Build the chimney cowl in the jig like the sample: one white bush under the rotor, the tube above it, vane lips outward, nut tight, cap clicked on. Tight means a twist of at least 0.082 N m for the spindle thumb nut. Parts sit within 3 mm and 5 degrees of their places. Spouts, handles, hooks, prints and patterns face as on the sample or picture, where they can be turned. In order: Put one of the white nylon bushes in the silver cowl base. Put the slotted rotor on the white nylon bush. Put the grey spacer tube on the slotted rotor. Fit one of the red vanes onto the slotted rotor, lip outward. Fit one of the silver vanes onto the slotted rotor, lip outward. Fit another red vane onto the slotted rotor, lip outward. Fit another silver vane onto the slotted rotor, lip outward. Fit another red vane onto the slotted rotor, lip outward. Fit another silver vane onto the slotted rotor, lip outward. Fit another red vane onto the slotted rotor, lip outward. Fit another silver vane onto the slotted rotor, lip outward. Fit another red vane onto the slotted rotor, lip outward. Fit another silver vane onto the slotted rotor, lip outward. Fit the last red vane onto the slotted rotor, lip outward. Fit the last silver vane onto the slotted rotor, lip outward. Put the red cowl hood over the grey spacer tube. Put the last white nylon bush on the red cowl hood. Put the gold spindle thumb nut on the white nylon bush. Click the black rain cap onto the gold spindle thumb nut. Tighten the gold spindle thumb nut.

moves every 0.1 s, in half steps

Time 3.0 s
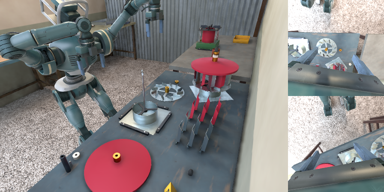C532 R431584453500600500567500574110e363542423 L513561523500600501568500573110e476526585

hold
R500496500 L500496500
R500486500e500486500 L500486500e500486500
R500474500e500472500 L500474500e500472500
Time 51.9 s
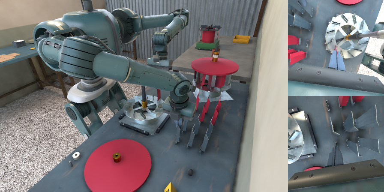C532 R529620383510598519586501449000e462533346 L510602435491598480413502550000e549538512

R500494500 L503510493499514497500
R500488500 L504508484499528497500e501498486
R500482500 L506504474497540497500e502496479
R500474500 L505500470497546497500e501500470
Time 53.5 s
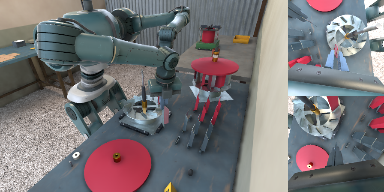C532 R512601390496598517598501519000e454523342 L514594428485597482446507584013e549534508

R463482518501456503500e494488500 L562482528511460504515
R462484521502458501500 L564498523517432507500
R462486526504464501500 L554508515521412506500
R463490529503472503500 L546512507522402504500
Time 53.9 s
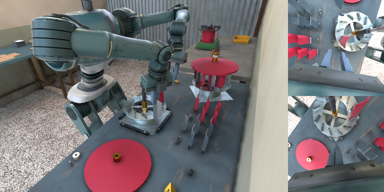C532 R504597395490598516588501548000e452522342 L527593433488598488413496549028e549532513

R469494529501482503500 L542512503520402504500e499484487
R473498530502490501500 L540512503519400501500
R474502533502494501500 L538510502518398498500
R477504532 L536512501516400498500
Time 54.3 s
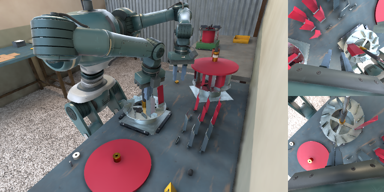C532 R498597401487598516582502557000e453521342 L535596434493600495403492476028e549529510

R480502529 L536512501515400495500
R484502524 L536512501514398492500
R489502517 L534512500512400492500e498486478
R491502512 L536512501510400491500
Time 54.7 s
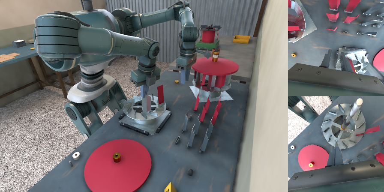C532 R494597407487598516582502557000e454521343 L543598434499600503447502415028e548528506

R494500509 L536512501511400489500
L536514501510400487500
L536514501507400483500
L536518501505400481500
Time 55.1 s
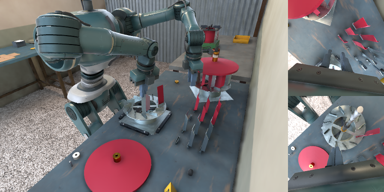C532 R493597408487598516582502557000e455521343 L551601434504599510521509403028e548527501

L533522502505402481500
L533530502504406480500
L530536501501420481500e499510474
L517536500501448487500e499508480
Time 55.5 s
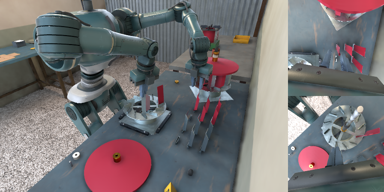C532 R493597408487598516582502557000e455521343 L558608434508598518579504439028e548529496

L508532501500474494500
L502518501
hold
L500500500
hold
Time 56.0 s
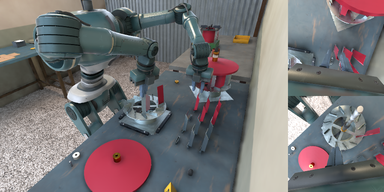C532 R493597408487598516582502557000e455521343 L559612435509598519585502448028e548530494

R500502500 L500502500
R500506500498500499500 L500510500
R499510497 L498520499
R499514497e500498500 L498528499
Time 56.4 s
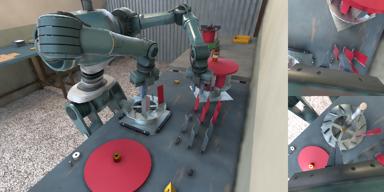C532 R493599407487598515582502557000e455521344 L559615434509598519585502448028e548531494

R500514500 L500534500
R499512502 L499530502
R500512500 L499522502
R500508500 L500512500
